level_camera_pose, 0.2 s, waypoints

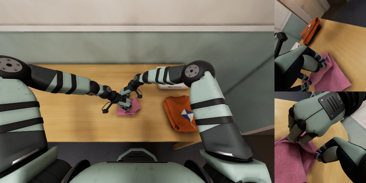R -82 554 364, 0 100 1, -100 0 -4, 0, tips 9 31 105, 14 44 106, 3 43 105, -10 38 102. L -69 552 278, 0 100 0, -100 0 -3, 0, tips 11 -30 104, 16 -42 105, 4 -43 106, -11 -39 103. Base. Head 0 52. Camera 617, 0 79 61, 100 0 0
R480638341500600501400500496000t500500500i500500500m500500500r500500500 L483638319500600500400500497000t500500500i500500500m500500500r500500500 B500500500 E500500

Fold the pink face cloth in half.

R476641341500600500400500496000t506524490i502487494m500495497 L480641319500600500400500496000t504480492i501513494m500507497 B500501500
